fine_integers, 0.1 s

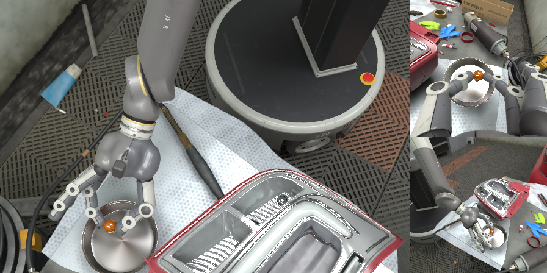R 617 520 98, 48 66 -59, 85 -50 13, 19, tips 0 -23 175, 30 95 176, 0 19 177, -30 95 176. Camera 483 731 893, -9 -38 -92, -97 24 -1
61693,52020,9836,-21492,-13235,-11921,1856,0,-2279,17545,3034,9489,17598,0,1908,17743,-3034,9531,17575

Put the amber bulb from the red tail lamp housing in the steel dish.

61592,52264,9163,-21520,-13249,-11975,393,0,-1253,17202,3034,9438,17597,0,467,17202,-3034,9529,17581
